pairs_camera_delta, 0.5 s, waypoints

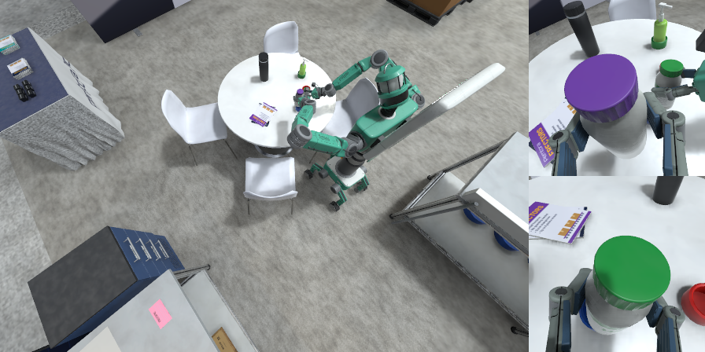R 320 -652 1608, -75 -10 66, 49 -75 44, 53. L 246 -564 1424, -19 -61 77, 97 -23 6, 54. Base. Camera 2160, -3 -35 -94

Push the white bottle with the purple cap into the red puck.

R: position x=-22 y=+16 z=+18 rotation rx=+0.2 ry=-0.2 rz=+0.1 grip=-9 | L: position x=+1 y=+0 z=+0 rotation rx=+0.0 ry=-0.1 rz=+0.1 grip=-10 | base forward=+0 left=+0 turn_left=+0.0
